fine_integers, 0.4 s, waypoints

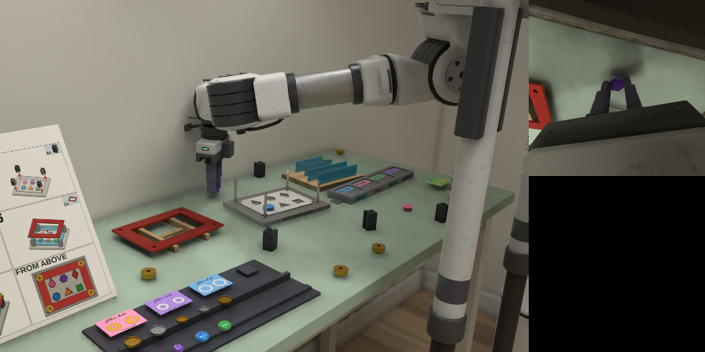R 778 39 30, 1 0 -100, 43 -90 0, 24. Base. Camera -194 942 499, 63 -71 -32, -74 -67 3
77784,3862,2997,30636,6918,116,2412,0,0,0

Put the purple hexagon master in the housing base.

71819,922,6310,30741,6290,50,1543,-24,15,0
